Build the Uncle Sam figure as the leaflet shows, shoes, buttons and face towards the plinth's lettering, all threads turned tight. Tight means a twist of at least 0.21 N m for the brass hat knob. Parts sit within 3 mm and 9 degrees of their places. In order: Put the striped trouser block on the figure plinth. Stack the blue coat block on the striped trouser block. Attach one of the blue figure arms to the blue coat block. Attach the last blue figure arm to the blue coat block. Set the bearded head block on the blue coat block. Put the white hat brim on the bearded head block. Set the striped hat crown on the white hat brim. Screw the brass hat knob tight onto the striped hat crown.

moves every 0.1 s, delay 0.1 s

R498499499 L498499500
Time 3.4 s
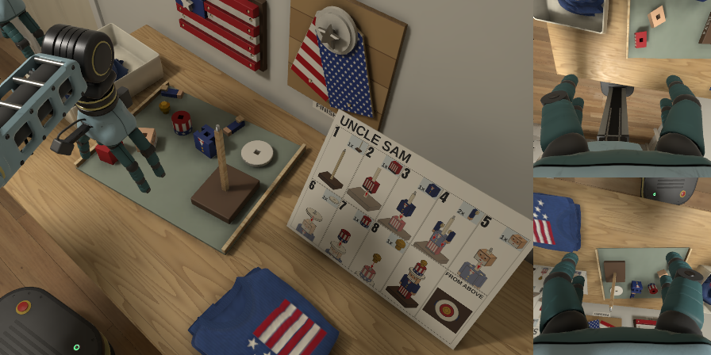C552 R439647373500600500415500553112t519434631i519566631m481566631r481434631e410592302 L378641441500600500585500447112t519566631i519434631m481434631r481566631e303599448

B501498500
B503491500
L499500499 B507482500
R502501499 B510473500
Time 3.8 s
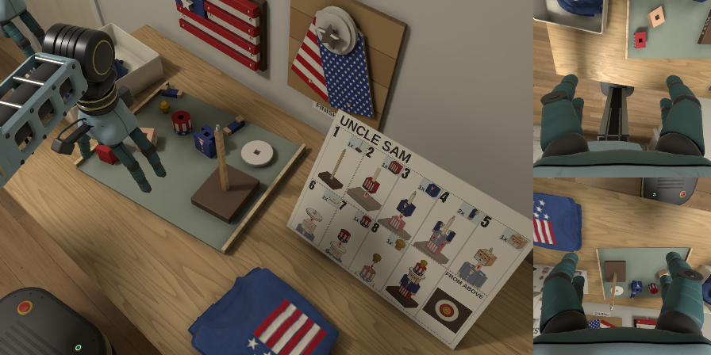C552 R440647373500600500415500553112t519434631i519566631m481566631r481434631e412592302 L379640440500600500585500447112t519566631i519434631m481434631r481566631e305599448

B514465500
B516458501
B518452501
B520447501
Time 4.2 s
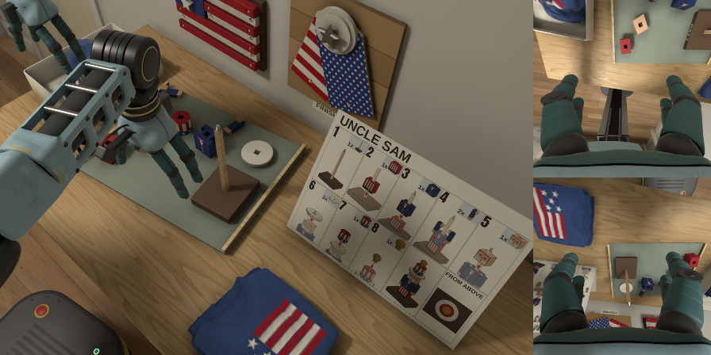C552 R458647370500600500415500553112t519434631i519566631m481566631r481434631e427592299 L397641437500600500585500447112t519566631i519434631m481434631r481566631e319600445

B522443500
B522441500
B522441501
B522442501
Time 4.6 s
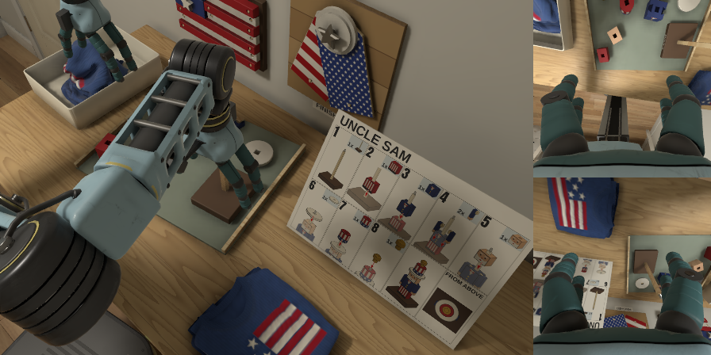C552 R483647365500600500415500553112t519434631i519566631m481566631r481434631e452592294 L422641432500600500585500447112t519566631i519434631m481434631r481566631e344599440

B522444501
B520448500
B518453500
B515459500
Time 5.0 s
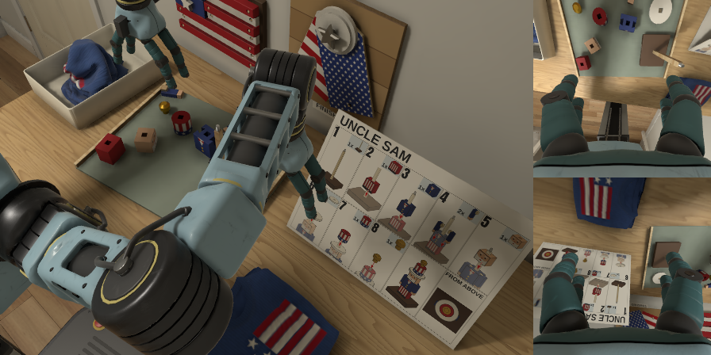C552 R508647361499600500415500553112t519434631i519566631m481566631r481434631e477592290 L447641427500600500585500447112t519566631i519434631m481434631r481566631e368599435

B513466501
B510475501
B506483500
B503492500
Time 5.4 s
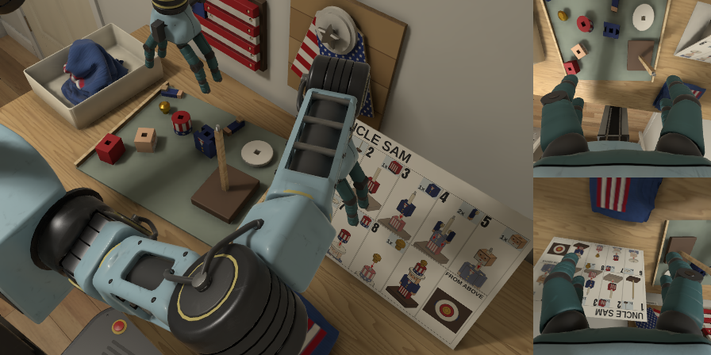C552 R522647358499600500415499553112t519434631i519566631m481566631r481434631e492592287 L461641425500600500585500448112t519566631i519434631m481434631r481566631e383599432

hold
hold
hold
hold
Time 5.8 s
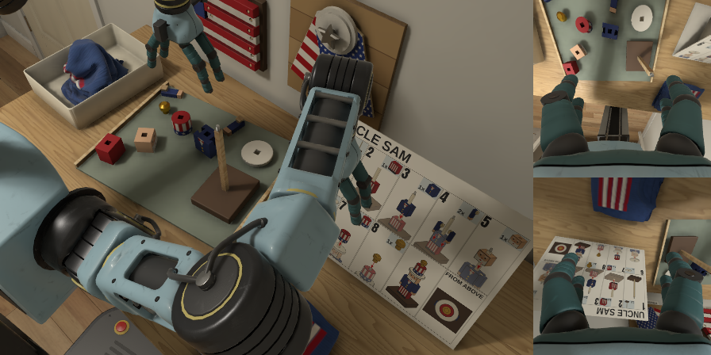C552 R522647358500600500415500553112t519434631i519566631m481566631r481434631e494591286 L461641425500600500585500448112t519566631i519434631m481434631r481566631e386599432

hold
hold
hold
hold
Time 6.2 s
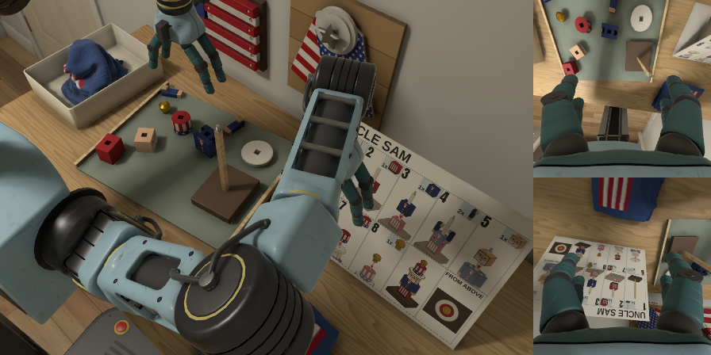C552 R523647358500600500415500553112t519434631i519566631m481566631r481434631e494592287 L462641425500600500585500448112t519566631i519434631m481434631r481566631e386599432

hold
R500499498501500500500
R504499495502499501500
R508498490504497502500
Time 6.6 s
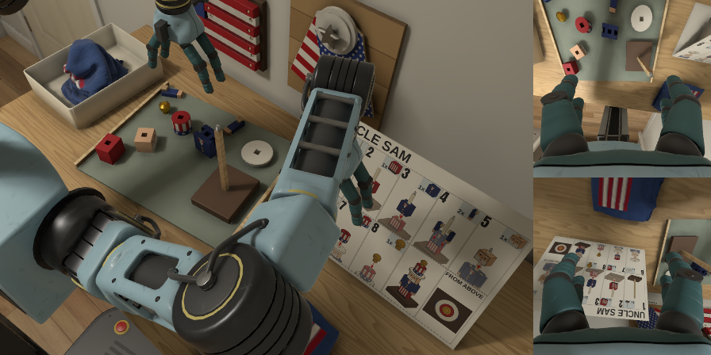C552 R523647358500600500415500553112t519434631i519566631m481566631r481434631e494592286 L461641425500600500585500448112t519566631i519434631m481434631r481566631e386599432

R511498486506496503500
R514498482508494503500e501521481
R516501479509491504500e502528478
R517504479511488505500e504533479
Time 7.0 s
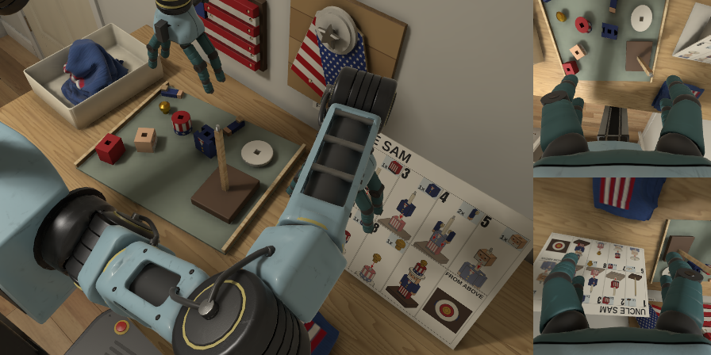C552 R527647354496600507413493548112t519434631i519566631m481566631r481434631e494596282 L461641425500600500585500448112t519566631i519434631m481434631r481566631e386599432

R517508480513485505500e506539480
R516512484514481505500e509544484
R513516489515477505500e512548489
R511519496515473504500e515549496
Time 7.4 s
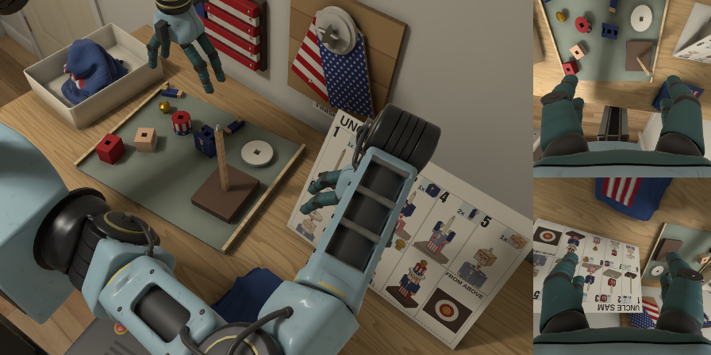C552 R532649348488597520407482531112t519434631i519566631m481566631r481434631e495607275 L461641425500600500585500448112t519566631i519434631m481434631r481566631e386599432

R508520504515469503500e518547504
R505519512515466501500e520542511
R503517519514464499500e522537517
R502512523513463497500e523530522
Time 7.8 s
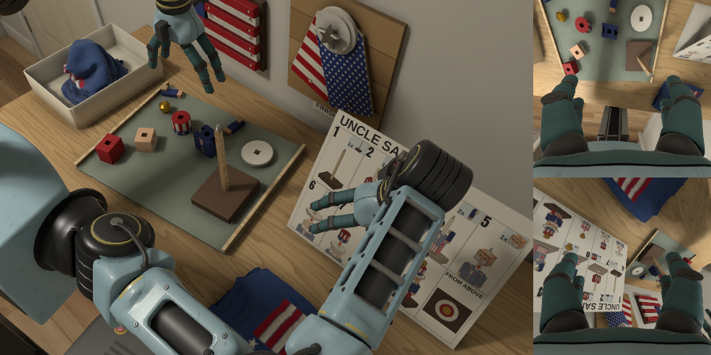C552 R535656349476592530403476496112t519434631i519566631m481566631r481434631e500622275 L461641425500600500585500448112t519566631i519434631m481434631r481566631e386600432

R501507526512462495500e522523526
R501502526511463493500e521515528 Le502503499
R501498525509465491500e518507527
R502493522507468490500
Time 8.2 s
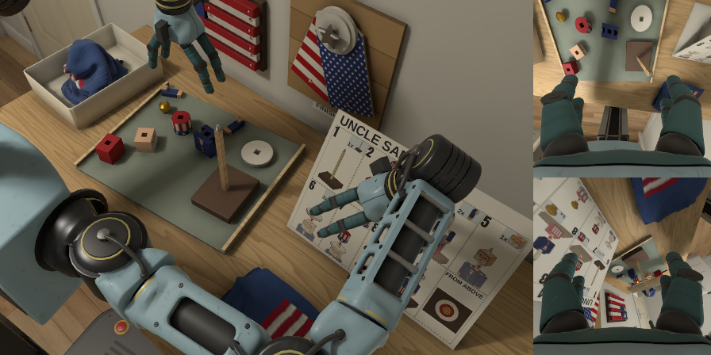C552 R536658357467589531413483455112t519434631i519566631m481566631r481434631e507630282 L461641425500600500585500448112t519566631i519434631m481434631r481566631e386600432

R502491518505471490500
R503489515504475491500
R503489511503479492500e508493518
R502490508502484493500e507494514
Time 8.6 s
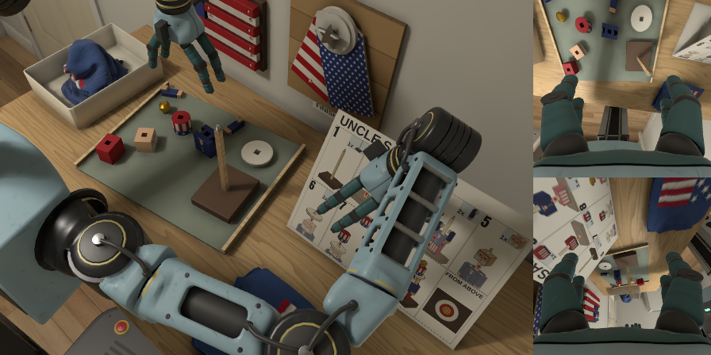C552 R537656363467591525430495429112t519434631i519566631m481566631r481434631e511630289 L461641425500600500585500448112t519566631i519434631m481434631r481566631e386600432

R501492505501489494500e504495510
R501494502501493496500e502497506
R500496501e501498504
R499498500e500499502
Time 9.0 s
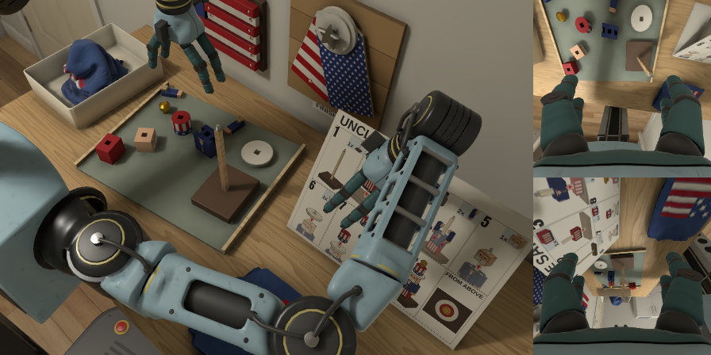C552 R538654365470593523439500421112t519434631i519566631m481566631r481434631e513628293 L461641425500600500585500448112t519566631i519434631m481434631r481566631e386599432

Re500499502
hold
hold
hold
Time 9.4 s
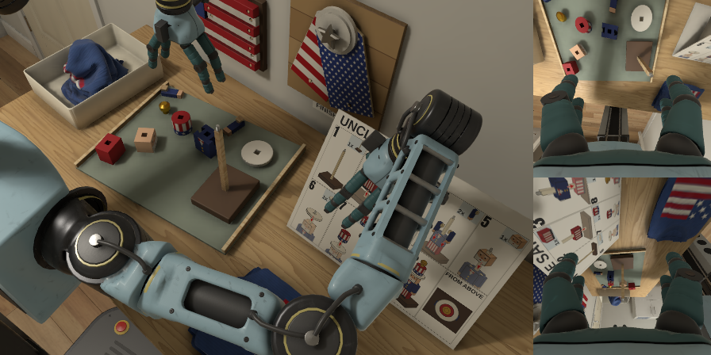C552 R538654365470593523440500420112t519434631i519566631m481566631r481434631e513628293 L461641425500600500585500448112t519566631i519434631m481434631r481566631e386599432

L494504501499496501500t500492500i500508500m500508500r500492500
L487510503497491502500t500488500i500512500m500512500r500488500
L477521507493483503500t500488500i500512500m500512500r500488500
L467530510490475504500t500489500i500511500m500511500r500489500
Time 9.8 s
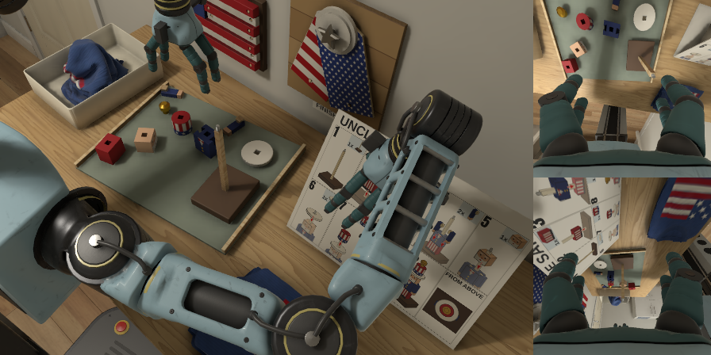C552 R538654364470593523440500420112t519434631i519566631m481566631r481434631e513628293 L460643425499600498588500452099t519557631i519442631m481442631r481558631e385600433

L457539513486468504500t500489500i500511500m500511500r500489500
L451545515484463504500t500496500i500502500m500502500r500498500
L447548516482460503500t500492500i500513500m500513500r500487500
L445549516482459501500t500496500i500503500m500504500r500496500
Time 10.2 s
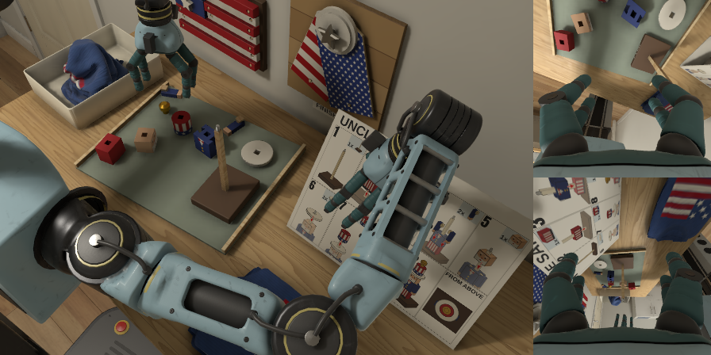C552 R538654365470593523440500420112t519434631i519566631m481566631r481434631e513628293 L449653428498599486598499479079t519547631i519452631m481452631r481549631e374605442

L445549515481459499500i500504500
L444550515482459497500t500493500i500509500m500509500r500491500e420532513
L444550515482459495500t500484498i500525497m500524497r500476497e416531503
L444550515483459494500t500501500i500500499m500500499r500500499
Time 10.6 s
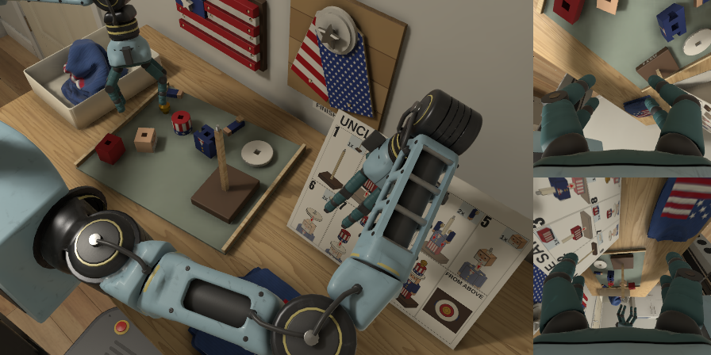C552 R538654365470593523440500420112t519434631i519566631m481566631r481434631e513628293 L431670434511593466596499529064t519540631i519460632m481460632r481540632e351615450

L444550514484459492500
L445550514485459490500
L446549513487460488500i500493500m500493500r500507500
L448547512489462488500
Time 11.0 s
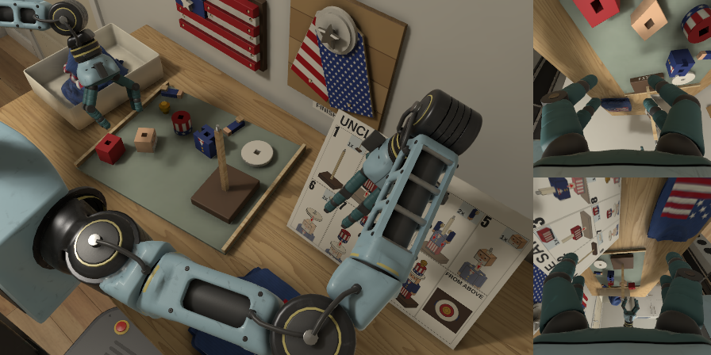C552 R538654365470593523440500420112t519434631i519566631m481566631r481434631e513628293 L415686439537585461574499568067t519542631i519459631m481459631r481541631e324625446

L456542510491468489500
L465535508494475491500
L478525505496484495500
L488516503498491497500
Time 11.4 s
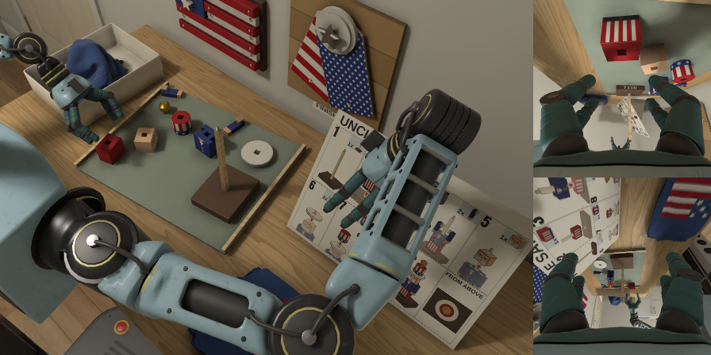C552 R538653365470593523440500420112t519434631i519566631m481566631r481434631e513628293 L403698442557576468549500587069t519543631i519458631m481457631r481543631e303633434

hold
hold
hold
hold
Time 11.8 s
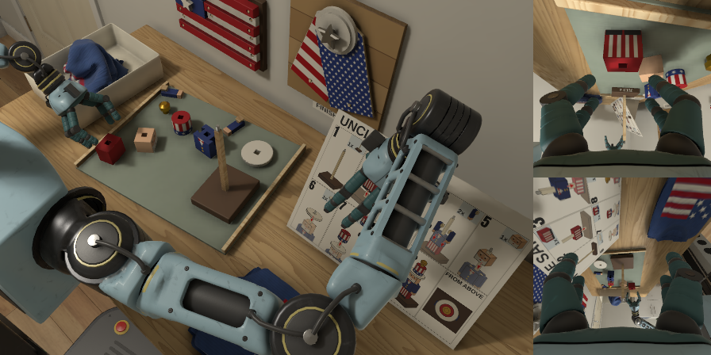C552 R538654365470593523440500420112t519434631i519566631m481566631r481434631e513628293 L400702443561574472542500591069t519543631i519457631m481457631r481543631e300634431

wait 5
L498499499
hold
hold
hold
L499506499
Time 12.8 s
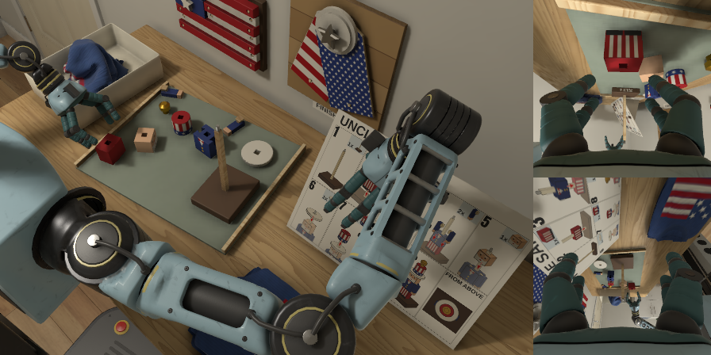C552 R538654365470593523440500420112t519434631i519566631m481566631r481434631e513628293 L400702443561574472542500591069t519543631i519457631m481457631r481543631e300634430

L499513500501500501500
L500524500
L500531500
L500533500
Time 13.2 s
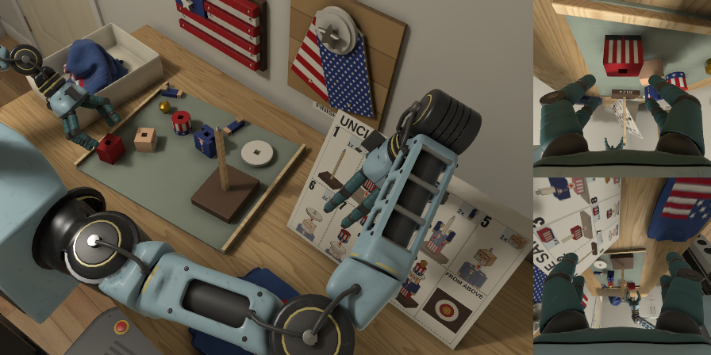C552 R538653365470593523440500420112t519434631i519566631m481566631r481434631e513628293 L400705443561574472542500591069t519543631i519457631m481457631r481543631e301635431

L499531499
L499523499
L499516499
hold
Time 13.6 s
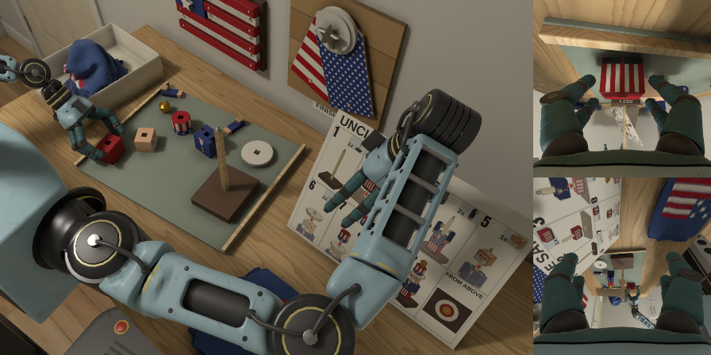C552 R538654365470593523440500420112t519434631i519566631m481566631r481434631e513628293 L400714443560575472542500591069t519543631i519457631m481457631r481543631e304637434

hold
hold
hold
hold
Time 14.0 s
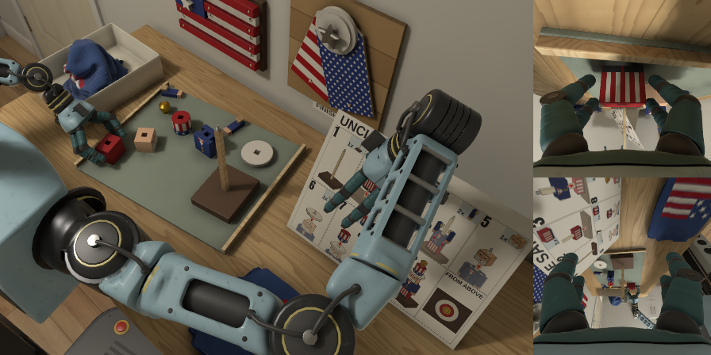C552 R538654365470593523440500420112t519434631i519566631m481566631r481434631e513628293 L400717443560575472542500591069t519543631i519457631m481457631r481543631e305637435

Lt500489500i500512500m500512500r500488500
hold
Lt500489500i500512500m500512500r500488500
Lt500497499i500505499m500505499r500495499
Lt500486497i500522495m500521495r500478495
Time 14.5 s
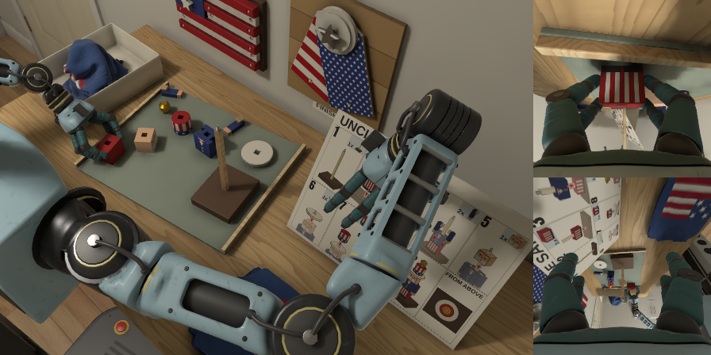C552 R538654365470593523440500420112t519434631i519566631m481566631r481434631e513628293 L400717443560575472542500591051t519533632i519466631m481466631r481534631e305637435

Lt500475492i500538486m500537486r500463486
Lt500470489i500545480m500544480r500456480
Li500544480r500457481
L499497500t500472490
L499493499
L503485498
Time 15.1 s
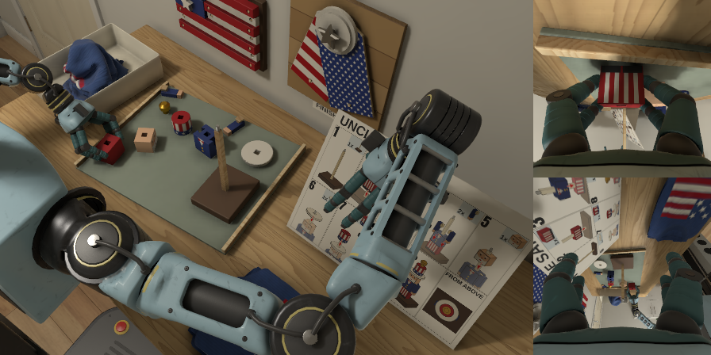C552 R538654365470593523440500420112t519434631i519566631m481566631r481434631e513628293 L400717443560575472542500591047t519531630i519468631m481468631r481531630e305637435

L509475496
L518465492e502491503
L527457488500501500500e510488509
L536451484500502500500
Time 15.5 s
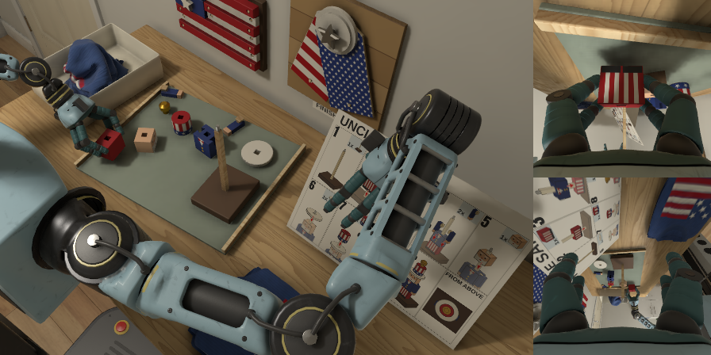C552 R538653365470593523440500420112t519434631i519566631m481566631r481434631e513628293 L402711442560575472542500591047t519531630i519468631m481468631r481531630e304636434

L541448482
L544447481500502499500
L546446480500503499500
L546446479
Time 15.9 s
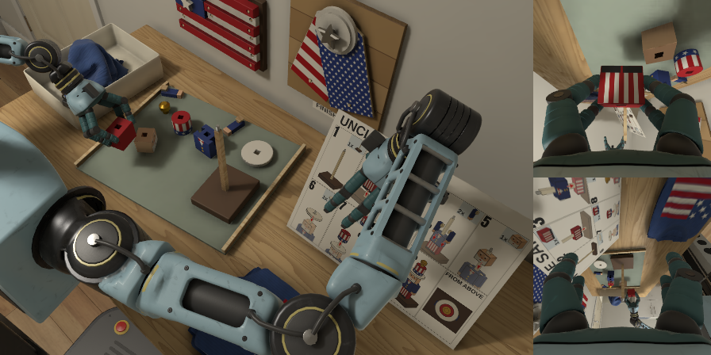C552 R538654365470593523440500420112t519434631i519566631m481566631r481434631e513628293 L415695437560575472543500590047t519531630i519468631m481468631r481531630e310631439

L546446480499503499500
L546446480
L546446480499502499500
L546446479500502499500e546471512
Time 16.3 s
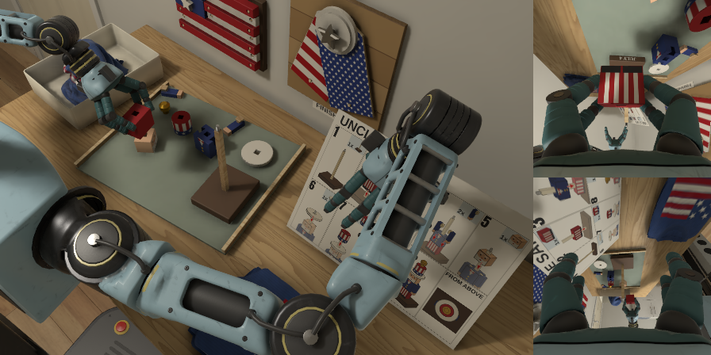C552 R538654365470593523440500420112t519434631i519566631m481566631r481434631e513628293 L429678431559575469546500589047t519531630i519468631m481468631r481531630e321626445

L546447479500503499500
L548451478
L550457477500503499500
L554467476
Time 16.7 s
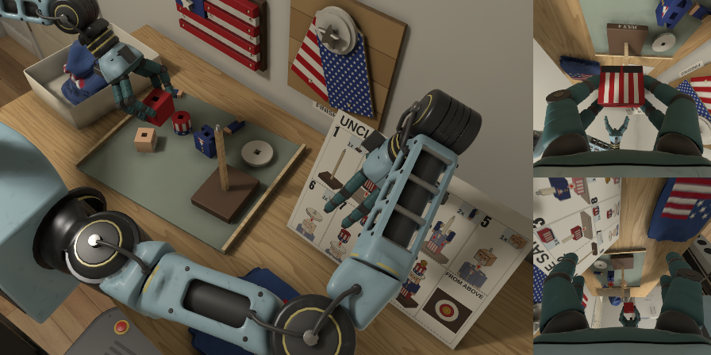C552 R538654365470593523440500420112t519434631i519566631m481566631r481434631e513628293 L444662425558575468548500588047t519531630i519468631m481468631r481531630e336617449

L558479475500503499500
L557489475
L551498477499502499500
L539502482500502499500
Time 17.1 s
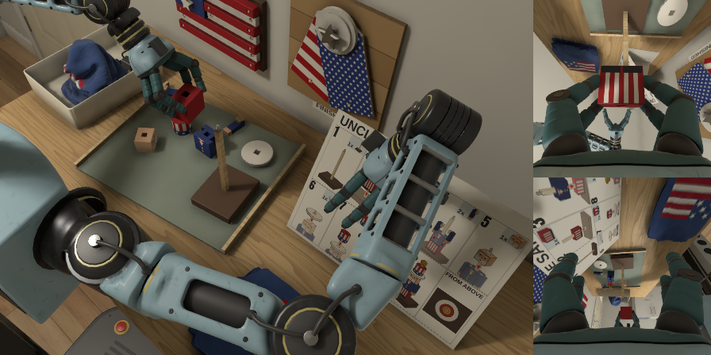C552 R538654365470593523440500420112t519434631i519566631m481566631r481434631e513628293 L462654417557575466551500586047t519531630i519468631m481468631r481531630e355611448

L525504489
L513504494
L505503497
hold
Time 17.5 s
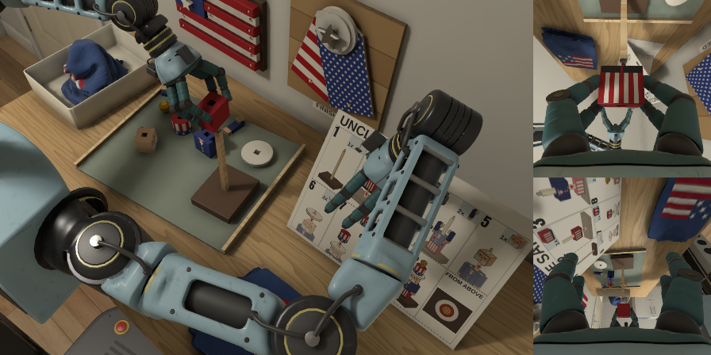C552 R538654365470593523440500420112t519434631i519566631m481566631r481434631e513628293 L473655413556575465553500585047t519531630i519468631m481468631r481531630e366611447

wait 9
L498499500
hold
hold
L498501500
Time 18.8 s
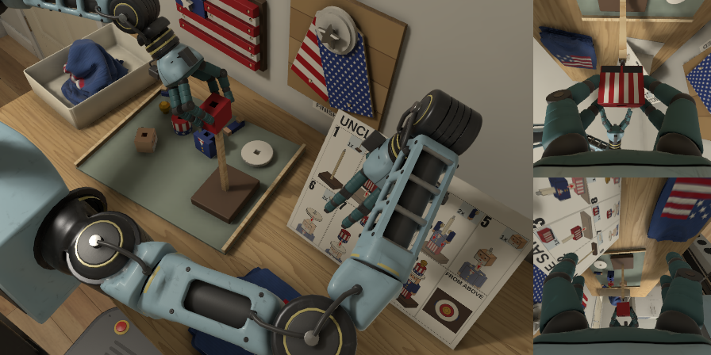C552 R538654365470593523440500420112t519434631i519566631m481566631r481434631e513628293 L474655413557575465553500585047t519531630i519468631m481468631r481531630e367612446

L499503500499501500500
L499507500
L500509500
L500512500499501500500t500473491i500544479m500544480
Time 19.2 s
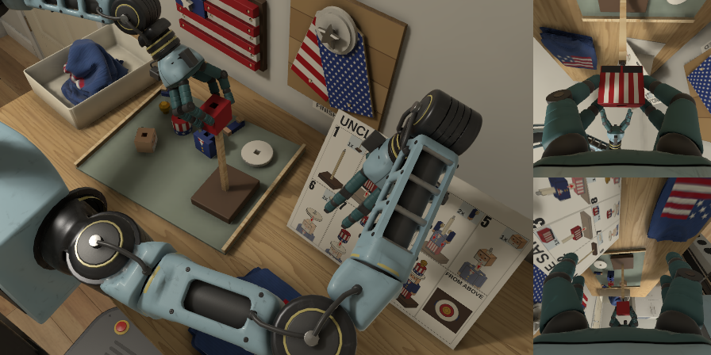C552 R538654365470593523440500420112t519434631i519566631m481566631r481434631e513628293 L474656413556574464553500585047t519531630i519468631m481468631r481531630e367613447

L499514500
L499517499
L498521499
L498530499
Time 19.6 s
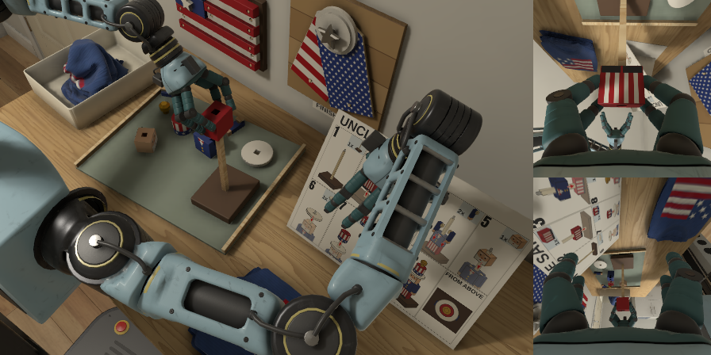C552 R538654365470593523440500420112t519434631i519566631m481566631r481434631e513628293 L474661413556574463554501584047t519531630i519468631m481468631r481531630e368615447

L498540500
L499547500
L499552500
L498553500e507522501
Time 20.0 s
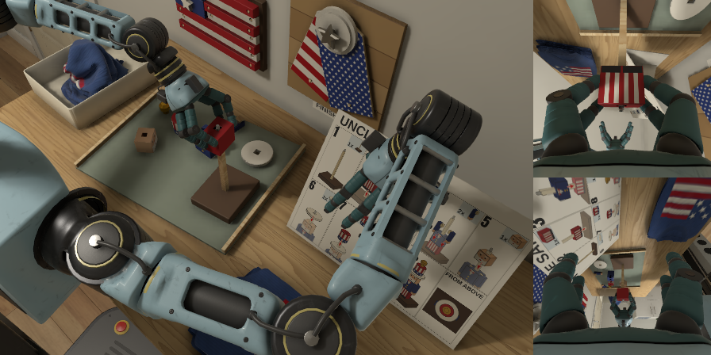C552 R538654365470593523440500420112t519434631i519566631m481566631r481434631e513628293 L474674413556574463554501584047t519531630i519468631m481468631r481531630e369620448

L498554499e508523500
L498554499e509525499
L498555499e508527498
L498553500e509528497
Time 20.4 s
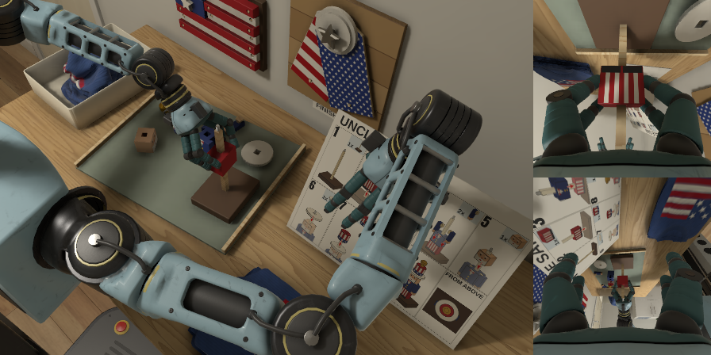C552 R538654365470593523440500420112t519434631i519566631m481566631r481434631e513628293 L474689413556574463554501584047t519531630i519468631m481468631r481531630e371627448

L498551500
L498542499
L498534499
L498522499
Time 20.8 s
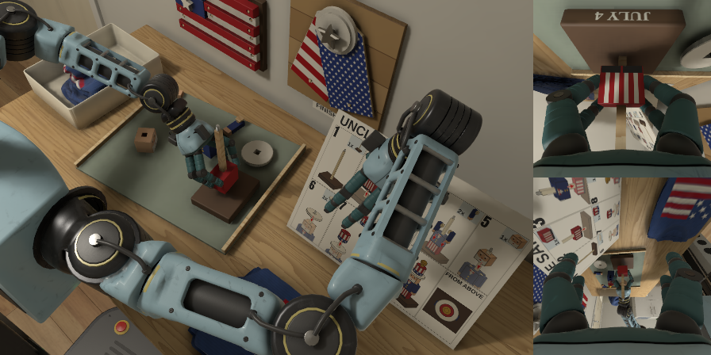C552 R538654365470593523440500420112t519434631i519566631m481566631r481434631e513628293 L474706413556574463554501584047t519531630i519468631m481468631r481531630e373636447

L498514500
L499507500
hold
hold
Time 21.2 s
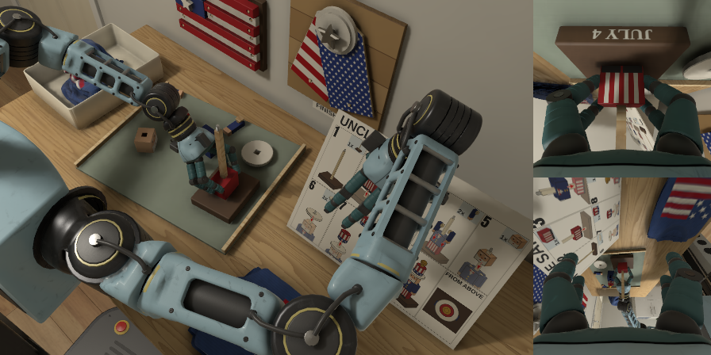C552 R538654365470593523440500420112t519434631i519566631m481566631r481434631e513628293 L474711413556574463554501584047t519531630i519468631m481468631r481531630e374639447

hold
Lt500479494i500535487m500535487r500467488
Lt500493499i500513498m500512498r500488498
Lt500501500i500499500m500499500r500501500
Lt500503500i500497500m500497500r500503500
Lt500505500i500495500m500495500r500505500
Lt500512500i500489500m500489500r500512500
hold
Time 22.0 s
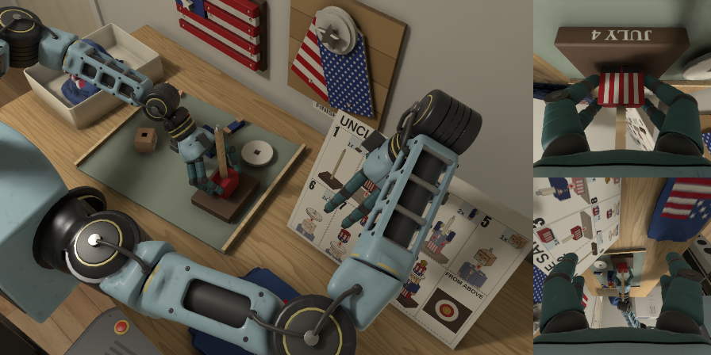C552 R538654365470593523440500420112t519434631i519566631m481566631r481434631e513628293 L474711413556574463554501584054t519534630i519464631m481464631r481534630e374640446

L498499499t500507500i500494500m500494500r500507500
hold
hold
hold
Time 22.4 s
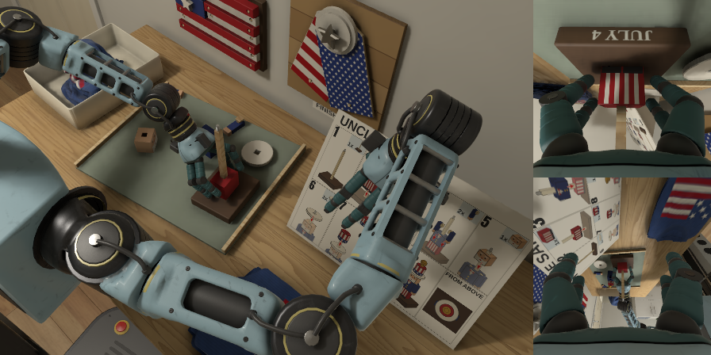C552 R538654365470593523440500420112t519434631i519566631m481566631r481434631e513628293 L474711413556574463554501584072t519544630i519456631m481456631r481544631e374639446

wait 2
L496496501
L493492503
L485485508500497500500
L478480512501492500500
L469477517502483502500
